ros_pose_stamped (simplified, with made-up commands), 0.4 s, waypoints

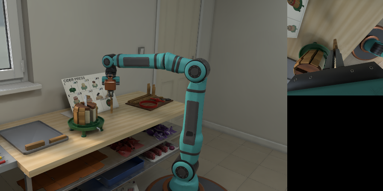R 557 197 205, -1 -1 -100, -61 -79 2, 6. Base. Camera -733 1117 671, 70 -66 -28, -68 -74 4
pose: {position: {x: 0.5568, y: 0.1965, z: 0.2053}, orientation: {x: 0.947, y: -0.322, z: 0.000, w: 0.008}}
gripper: {position: 0.0063}
base: {forward: 0.0000, left: 0.0000, turn_left: 0.000}

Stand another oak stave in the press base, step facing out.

pose: {position: {x: 0.5334, y: 0.3040, z: 0.1995}, orientation: {x: 0.962, y: -0.272, z: -0.004, w: 0.007}}
gripper: {position: 0.0065}
base: {forward: 0.0000, left: 0.0001, turn_left: 0.000}
